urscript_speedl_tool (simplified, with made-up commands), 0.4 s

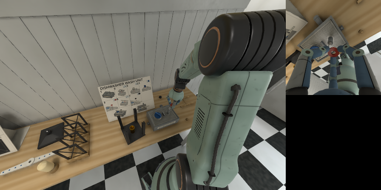R 218 544 442, 1 100 1, 70 0 -71, 26, tips 0 -20 146, 18 10 146, -19 11 146. Base. Camera 724, 0 71 70, 100 0 0

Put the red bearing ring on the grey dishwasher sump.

speedl(in_tool([-0.013, -0.018, 0.033, 0.00, 0.00, -0.07]), a=5)
rq_move(235)
set_thumb([0.000, 0.000, 0.000])
set_index([0.000, 0.000, 0.000])
set_middle([0.000, 0.000, 0.000])
set_base([0.000, 0.000, 0.000])
